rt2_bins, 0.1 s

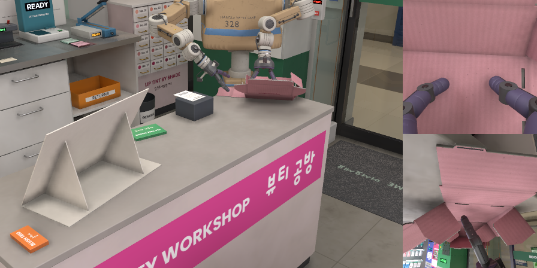R 481 -111 47, 9 76 -64, -99 12 0, 126, tips 0 -102 126, 0 102 129. L 506 40 30, 47 -7 -88, -12 -99 1, 47, tips 0 31 146, 0 -33 148. Base. Camera 2619 -376 775, -91 6 -41, 6 100 0

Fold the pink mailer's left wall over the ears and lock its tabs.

0 125 136 127 128 128 123 0 128 128 128 128 128 128 127 135 126 128 129 124 163 128 128 128 128 128 128 128 128 128
